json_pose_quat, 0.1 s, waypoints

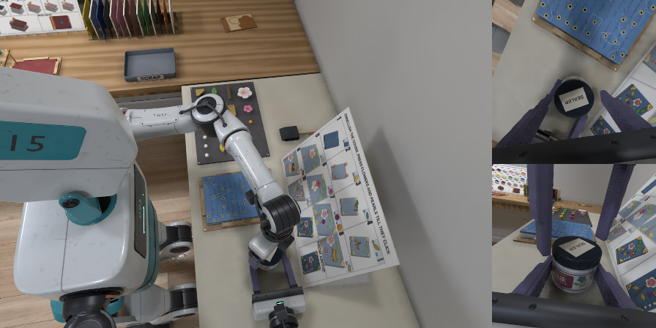R 443 -103 17, 2 95 -31, 100 -2 0, 79. L 442 -101 78, 0 0 -100, 79 61 0, 106. Base. Camera 319 -290 898, 12 48 -87, 98 -18 3
{"right": {"position": [0.443, -0.103, 0.017], "rotation": [0.411, -0.578, -0.566, -0.420], "gripper": 0.079}, "left": {"position": [0.442, -0.101, 0.078], "rotation": [0.001, 0.443, 0.896, 0.000], "gripper": 0.106}, "base": [0.000, 0.000, 0.000]}

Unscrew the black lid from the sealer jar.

{"right": {"position": [0.443, -0.102, 0.017], "rotation": [0.410, -0.580, -0.566, -0.419], "gripper": 0.069}, "left": {"position": [0.443, -0.101, 0.064], "rotation": [0.000, 0.448, 0.894, -0.001]}}
